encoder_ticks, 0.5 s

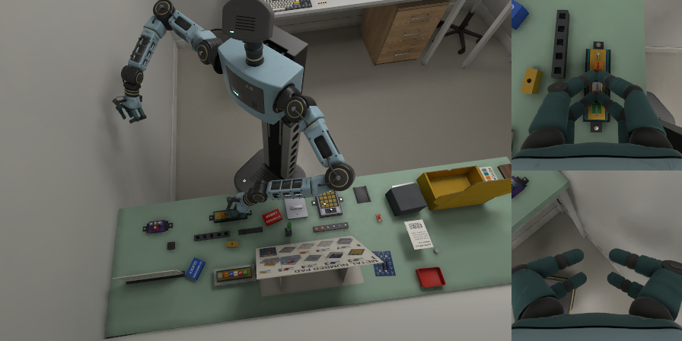R joints 26 102 -40 117 84 -39 106, 482 -420 1041, 57 9 -82, 16 -99 1, 28, tips 19 -22 109, 19 22 109, -19 22 109, -19 -22 109. L joints 44 71 -80 119 -136 33 -66, 448 192 887, 48 -39 -79, -63 -78 0, 0, tips 19 6 132, 19 -7 132, -19 -8 132, -19 7 132. Torso joints 776. Base. Camera 617 592 2055, -29 -35 -89, -68 73 -6
2341,3213,1591,3375,3007,1609,3249,28,19,-22,109,19,22,109,-19,22,109,-19,-22,109,2547,2853,1143,3406,499,2422,1302,0,19,6,132,19,-7,132,-19,-8,132,-19,7,132,776,0,0,2048

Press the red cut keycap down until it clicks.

2340,3206,1596,3372,3004,1603,3249,28,19,-22,109,19,23,109,-19,22,109,-19,-22,109,2536,2832,1138,3376,487,2409,1301,0,19,3,130,19,-1,129,-19,-2,128,-19,1,129,775,0,0,2048
